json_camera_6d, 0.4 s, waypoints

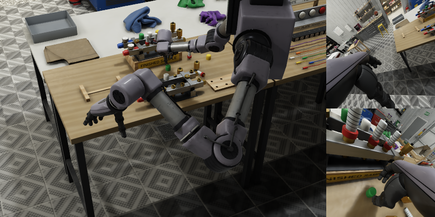R 27 -281 2424, 0 79 61, 33 -58 75, 46, tips 15 16 124, 23 77 125, 5 77 125, -11 40 66, -27 38 59. L -168 57 1360, 1 79 62, 76 40 -52, 96, tips 15 12 123, 26 -105 124, 5 -106 125, -16 -106 122, -40 -102 103. Base. Camera 1335, -1 -79 -61
{"right": {"position": [0.027, -0.281, 2.424], "rotation": [-0.944, -0.199, 0.263, 0.330, -0.578, 0.746], "gripper": 0.046, "thumb": [0.015, 0.016, 0.124], "index": [0.023, 0.077, 0.125], "middle": [0.005, 0.077, 0.125], "ring": [-0.011, 0.040, 0.066], "little": [-0.027, 0.038, 0.059]}, "left": {"position": [-0.168, 0.057, 1.360], "rotation": [0.654, -0.469, 0.593, 0.756, 0.398, -0.519], "gripper": 0.096, "thumb": [0.015, 0.012, 0.123], "index": [0.026, -0.105, 0.124], "middle": [0.005, -0.106, 0.125], "ring": [-0.016, -0.106, 0.122], "little": [-0.040, -0.102, 0.103]}, "base": [0.000, 0.000, 0.000]}

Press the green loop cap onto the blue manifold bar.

{"right": {"position": [0.028, -0.274, 2.429], "rotation": [-0.990, -0.080, 0.117, 0.141, -0.608, 0.781], "gripper": 0.046, "thumb": [0.015, 0.017, 0.124], "index": [0.023, 0.078, 0.125], "middle": [0.005, 0.077, 0.125], "ring": [-0.012, 0.040, 0.066], "little": [-0.027, 0.038, 0.059]}, "left": {"position": [-0.167, 0.057, 1.360], "rotation": [0.654, -0.469, 0.593, 0.756, 0.398, -0.519], "gripper": 0.096, "thumb": [0.015, 0.012, 0.123], "index": [0.026, -0.105, 0.124], "middle": [0.005, -0.106, 0.125], "ring": [-0.016, -0.106, 0.122], "little": [-0.040, -0.102, 0.103]}, "base": [0.000, 0.000, 0.000]}
